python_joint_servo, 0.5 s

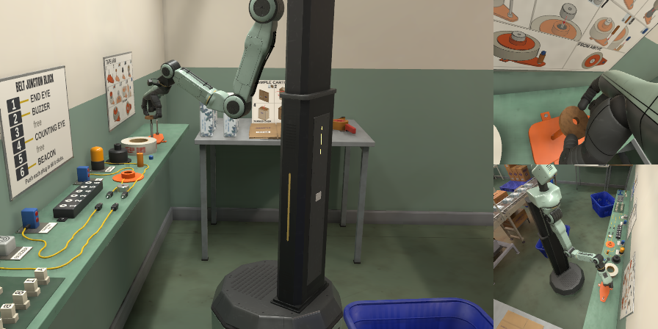R joints -14 12 108 -13 -86 26, 629 110 112, 1 7 -100, 97 -24 0, 31, tips 21 22 131, 22 90 132, 8 54 76, -13 52 67. Torso joints 726. Base. Camera -999 1673 533, 55 -79 -28, -82 -57 1
arm.servo_j([-0.244, 0.209, 1.893, -0.233, -1.496, 0.449])
arm.gripper.move(0.031)
arm.move_thumb(0.021, 0.022, 0.131)
arm.move_index(0.022, 0.090, 0.132)
arm.move_middle(0.008, 0.054, 0.076)
arm.move_ring(-0.013, 0.052, 0.067)
torso.move(0.726)
base.move(0.000, 0.000, 0.000)

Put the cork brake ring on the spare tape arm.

arm.servo_j([-0.243, 0.192, 1.867, -0.234, -1.452, 0.459])
arm.gripper.move(0.015)
arm.move_thumb(0.022, 0.027, 0.130)
arm.move_index(0.022, 0.085, 0.131)
